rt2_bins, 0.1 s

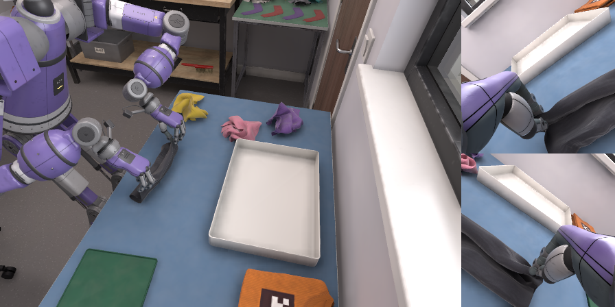R 413 -200 66, 7 0 -100, 100 -1 7, 0, tips 12 50 121, 21 44 123, 4 59 125, -13 48 122. L 432 21 54, 15 0 -99, -99 0 -15, 0, tips 15 -33 124, 21 -46 124, 4 -46 125, -12 -47 122. Base. Camera 790 -712 762, -15 71 -69, 97 24 3

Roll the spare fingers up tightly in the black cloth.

0 125 127 127 128 128 128 255 128 128 128 128 128 128 128 128 128 128 128 128 126 128 127 128 127 128 255 128 128 128 128 128 128 128 128 128 128 128 128 128 128 128
